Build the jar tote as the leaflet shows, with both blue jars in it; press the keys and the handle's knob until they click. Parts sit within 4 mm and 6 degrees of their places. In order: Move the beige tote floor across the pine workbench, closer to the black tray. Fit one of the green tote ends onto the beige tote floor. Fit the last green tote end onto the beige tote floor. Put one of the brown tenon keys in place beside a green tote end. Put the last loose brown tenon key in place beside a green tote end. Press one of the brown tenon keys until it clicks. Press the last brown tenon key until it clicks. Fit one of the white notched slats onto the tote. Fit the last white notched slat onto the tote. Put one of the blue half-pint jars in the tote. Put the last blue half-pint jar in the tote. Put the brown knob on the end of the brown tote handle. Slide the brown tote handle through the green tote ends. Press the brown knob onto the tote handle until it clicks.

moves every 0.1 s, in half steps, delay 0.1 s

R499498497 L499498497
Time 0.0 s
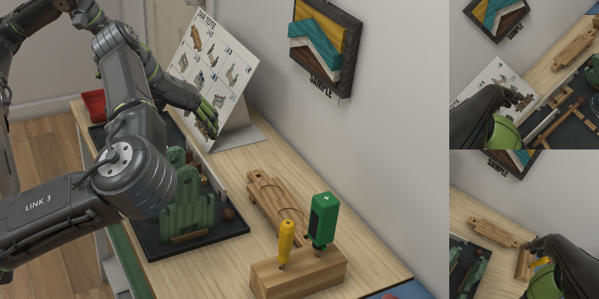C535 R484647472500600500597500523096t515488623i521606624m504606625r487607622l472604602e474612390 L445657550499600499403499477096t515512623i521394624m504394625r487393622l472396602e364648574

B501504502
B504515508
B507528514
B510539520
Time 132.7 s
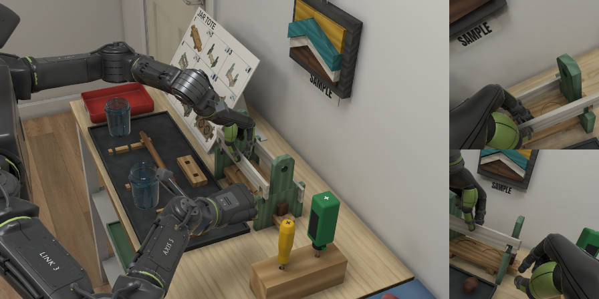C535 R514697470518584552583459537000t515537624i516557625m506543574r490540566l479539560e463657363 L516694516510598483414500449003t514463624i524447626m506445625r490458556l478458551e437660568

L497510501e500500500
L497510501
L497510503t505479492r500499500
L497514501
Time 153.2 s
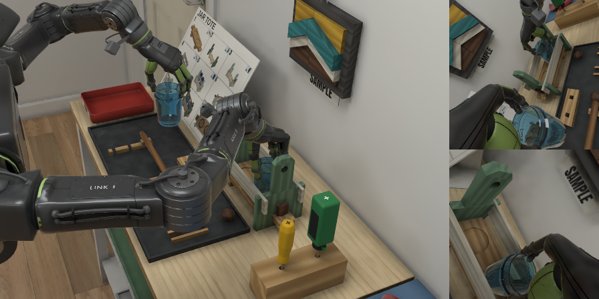C535 R533698510515598486565501576067t515508624i523592628m506588626r490542556l478541551e488649424 L471673557505599515403501525059t515491624i524418625m506417625r490458556l478458551e388648601

Rt500492499m500505499r500500505l501498506
Rt500499500i501505499r500499505l500500503
Rt500502501i501500499r500500503l500500503
Ri501500498r500500502l500500502
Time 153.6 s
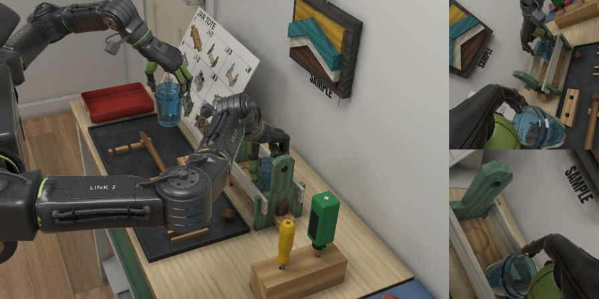C535 R533698510515598486565501576087t515495624i523598627m506597625r490542562l478540557e488649424 L471673557505599515403501526059t515491624i524418625m506417625r490458556l478458551e388648601

Ri500500499r500500502
Ri500499499
R499494497t500504499i500494500m500494500r500499502l501499501 L502498494
R499478497t500510499i500488500m500488500 L511498485
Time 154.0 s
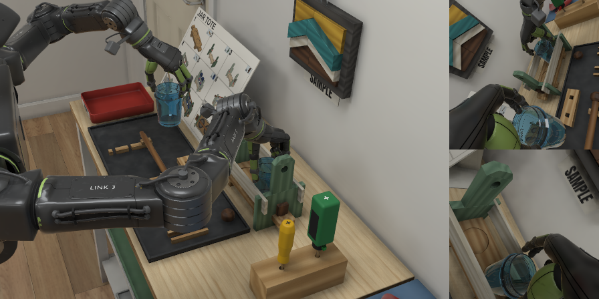C535 R533698510515598486565501576085t515497625i524598625m506597625r490541565l478540558e488649424 L471673557505599515403501526059t515491624i524418625m506417625r490458556l478458551e388648601

R499460497t500510499i500487500m500488500e500476506 L524498472
R497450495499498497500t500512500i500488500m500488500e499470502 L537496458
R491448489498494493500t500503500i500499500m500499500e498472487 L549494447499500497500
R476448465499486485500t500510500i499497500m500496500r500500499l500501499 L553494442
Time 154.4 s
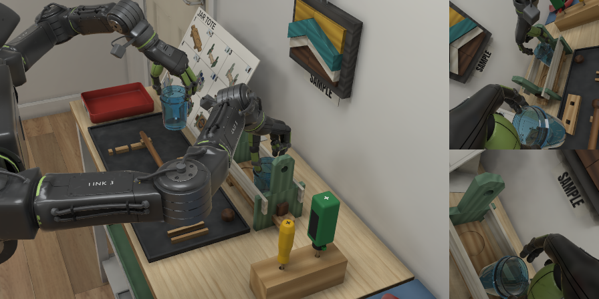C535 R532691510516598485564501576059t515509624i524582625m506583625r490540566l479539559e487645424 L476673552505599515403501525059t515491624i524418625m506417625r490458556l478458551e395647599

R459456438498478480500t500504500i500496500m501496500r501500500l500501500 L553494442500498500500
R447470424499474477500t500504500r500500501l500500501 L554488440
R443496424499476477500t500505500i500497500m500497500r500499500l501500500 L553490442
R444528441493478477500t500499500i500499500m499500500l501500500 L556490447501498498500e562484459
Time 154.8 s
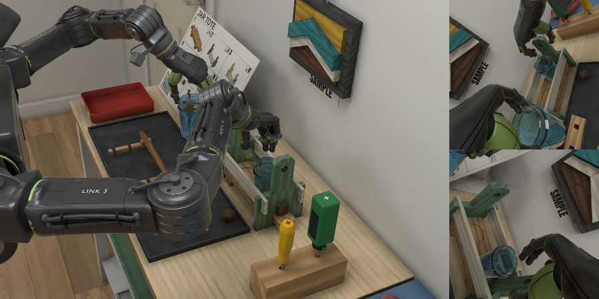C535 R526682499531594488552494585048t515515624i524578625m507578625r490540566l478539559e486642408 L488672540505599514403501525059t515491624i524418625m506417625r490458556l478458551e411646593

R447552463489480475500t500506500i500496500m500496500r500500499l500500499 L559490450
R451564488485482474500t500499500i500500501m501500500r500501500l500500501 L563490457501496498500
R458566507482486473500i500501500m500501500e507528517 L566494467500496500500
R462560519480488470500r500500501e513522538 L570496481500494500500
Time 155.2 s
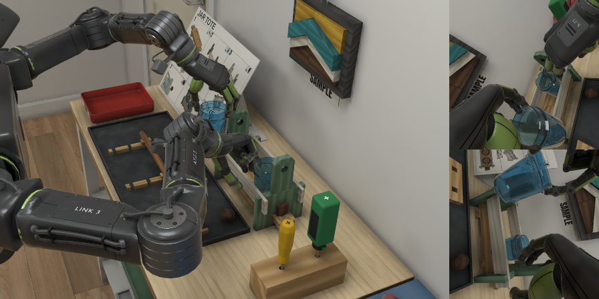C535 R516691490550586488537491592042t515519624i524576626m507575625r490540565l479539559e484647397 L501670530505599515403502523059t515491624i524418625m506417625r490458556l478458551e425644583

R467556525482488471500e510526546 L569498495501494498500
R473552525482488473500e510530547 L564504511501494498500
R478550522482488473500e508528547 L554510522501494498500
R483546513486488479500 L537522523
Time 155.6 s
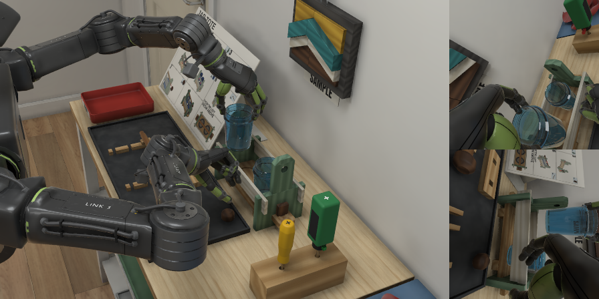C535 R510703495568571483527498596046t515517624i524577625m506578625r490540566l479539560e486652406 L516671528504599515402501519059t515491624i524418625m506417625r490458556l478458551e434642574

R489538507492490485500 L518528515501498498500
R495536503496496492500 L506528508
R497530501 L499524502
R498518499 L498514499
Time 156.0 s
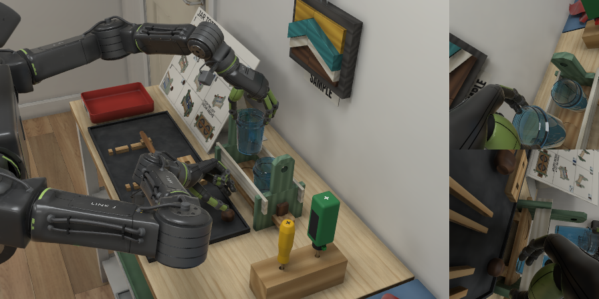C535 R508712497577561483521502598046t515517624i524577625m506578625r490540566l479539560e487658411 L522677532504599516401501517059t515491624i524418625m506417625r490458556l478458551e435645572

hold
hold
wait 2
L497496501
R498496499 L497496503
